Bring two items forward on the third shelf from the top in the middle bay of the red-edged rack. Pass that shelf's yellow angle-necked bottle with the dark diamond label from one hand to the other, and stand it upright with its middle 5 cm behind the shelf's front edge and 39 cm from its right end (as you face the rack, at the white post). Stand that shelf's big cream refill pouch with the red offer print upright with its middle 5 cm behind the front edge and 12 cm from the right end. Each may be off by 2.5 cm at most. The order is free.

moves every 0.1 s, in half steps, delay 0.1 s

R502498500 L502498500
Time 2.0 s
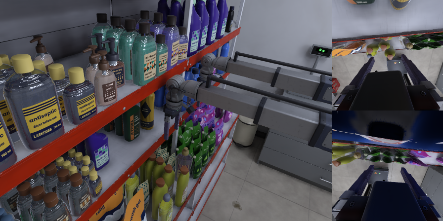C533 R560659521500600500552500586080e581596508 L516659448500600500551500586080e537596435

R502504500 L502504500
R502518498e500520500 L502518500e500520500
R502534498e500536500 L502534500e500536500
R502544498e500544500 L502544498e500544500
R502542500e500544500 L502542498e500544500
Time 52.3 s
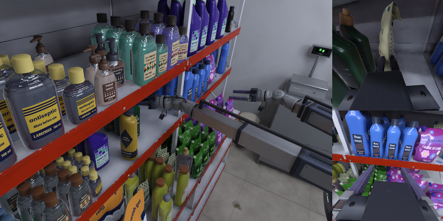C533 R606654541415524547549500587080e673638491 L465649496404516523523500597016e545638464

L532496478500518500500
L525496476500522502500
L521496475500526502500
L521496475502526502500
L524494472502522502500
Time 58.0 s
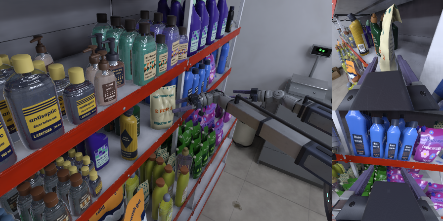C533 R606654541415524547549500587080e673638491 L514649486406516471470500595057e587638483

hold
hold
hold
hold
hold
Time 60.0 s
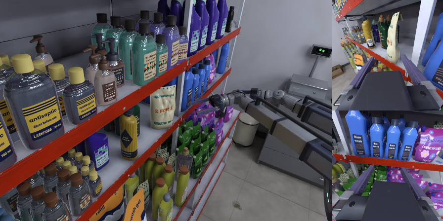C533 R606654541415524547549500587080e673638491 L542649487406516471470500596080e612638482

hold
hold
hold
hold
hold
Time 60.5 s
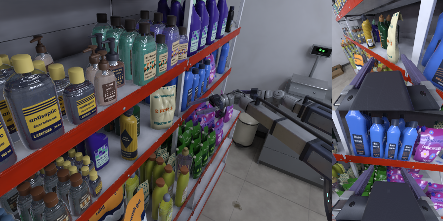C533 R606654541415524547549500587080e673638491 L542649487406516471470500595080e612638482

hold
hold
hold
hold
hold
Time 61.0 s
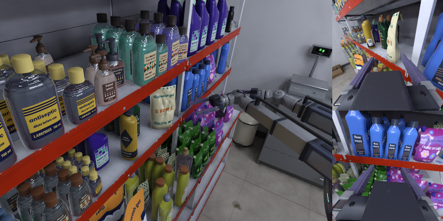C533 R606654541415524547549500587080e673638491 L542649487406516471470500595080e612638482

done
